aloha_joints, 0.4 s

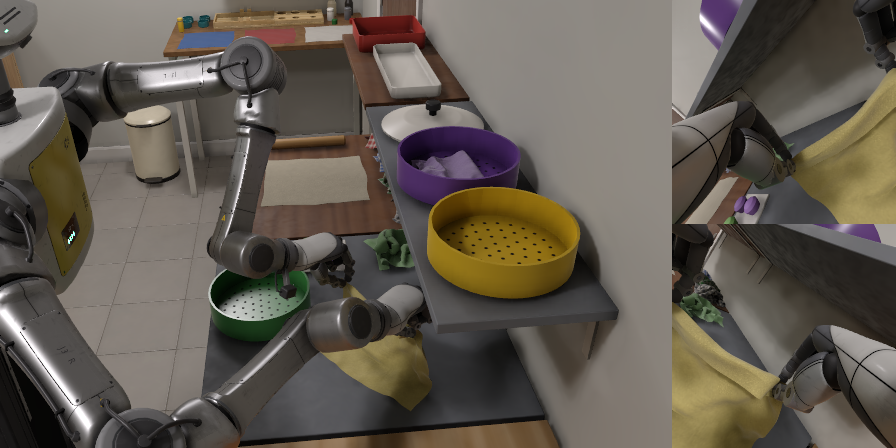R joints 42 55 -54 106 35 -27 32, 717 -164 142, 37 26 -89, 67 59 45, 0, tips 17 43 133, 18 59 135, 7 48 67, -11 46 60. L joints 106 13 -122 113 56 -97 159, 608 -4 139, 37 26 -89, -78 -42 -45, 0, tips 18 -44 133, 18 -59 134, 7 -48 67, -11 -47 60. Torso joints 735. Base. Camera 524 -1027 919, 6 84 -54, 100 -9 -3
[1.858, 0.221, -2.136, 1.965, 0.981, -1.695, 2.771, 0.00, 0.018, -0.044, 0.133, 0.018, -0.059, 0.134, 0.007, -0.048, 0.067, -0.011, -0.047, 0.060, 0.733, 0.960, -0.949, 1.851, 0.605, -0.465, 0.553, 0.00, 0.017, 0.043, 0.133, 0.018, 0.059, 0.135, 0.007, 0.048, 0.067, -0.011, 0.046, 0.060, 0.735, 0.000, 0.000, 0.000]

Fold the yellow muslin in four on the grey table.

[1.771, 0.259, -2.170, 1.881, 0.871, -1.670, 2.715, 0.00, 0.018, -0.054, 0.129, 0.020, -0.049, 0.130, 0.007, -0.048, 0.068, -0.011, -0.047, 0.060, 0.763, 0.850, -0.972, 1.700, 0.588, -0.419, 0.514, 0.00, 0.018, 0.053, 0.130, 0.020, 0.048, 0.130, 0.007, 0.048, 0.068, -0.011, 0.046, 0.060, 0.734, 0.000, 0.000, 0.000]
